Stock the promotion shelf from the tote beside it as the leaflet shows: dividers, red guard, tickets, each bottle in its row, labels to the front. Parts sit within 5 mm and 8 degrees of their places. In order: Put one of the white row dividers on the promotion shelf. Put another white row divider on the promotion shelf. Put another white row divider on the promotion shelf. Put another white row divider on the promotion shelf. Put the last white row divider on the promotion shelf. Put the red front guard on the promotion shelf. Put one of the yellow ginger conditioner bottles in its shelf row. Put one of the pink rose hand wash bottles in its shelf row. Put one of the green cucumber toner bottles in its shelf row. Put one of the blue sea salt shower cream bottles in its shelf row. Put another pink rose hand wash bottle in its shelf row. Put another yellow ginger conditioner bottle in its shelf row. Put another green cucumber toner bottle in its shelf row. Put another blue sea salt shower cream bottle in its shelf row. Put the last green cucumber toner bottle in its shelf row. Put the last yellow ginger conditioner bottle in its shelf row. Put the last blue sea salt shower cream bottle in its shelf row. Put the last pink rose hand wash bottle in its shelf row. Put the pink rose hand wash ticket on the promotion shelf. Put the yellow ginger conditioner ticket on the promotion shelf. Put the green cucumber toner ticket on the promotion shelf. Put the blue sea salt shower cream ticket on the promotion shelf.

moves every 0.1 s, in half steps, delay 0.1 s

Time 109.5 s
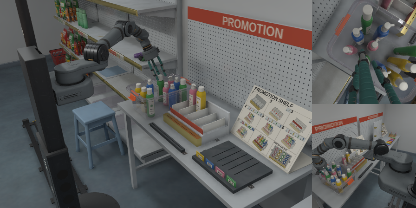C527 R502693730537593490522481404054e451601690

hold
R500500500500500500460
R500502500500500500460
R500502500500500500460
R500502500500500500460
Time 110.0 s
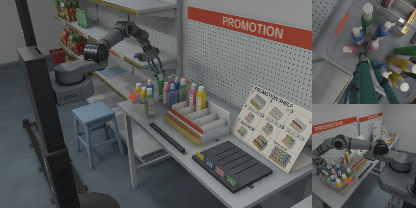C527 R502694730537593490522481404039e451601690

R500500500500500500461
hold
hold
hold
hold
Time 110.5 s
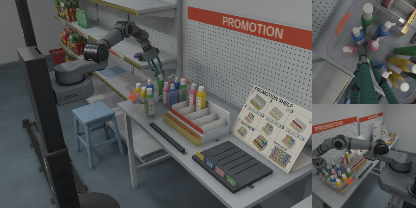C527 R502694730537593490522481404038e451601690

R501480499
R501458499
R501430499
R499410496
R501396496
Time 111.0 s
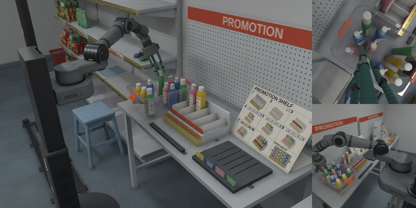C527 R503680729536593490523481404038e451592687

R504392493
R506392491
R508394486
R518406467
R532422444
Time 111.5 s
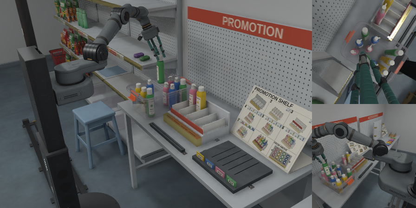C527 R505653725536593490523481405038e449578682

R544450423
R551470410500500500500
R553480406
R550484406
R550486406e527478429
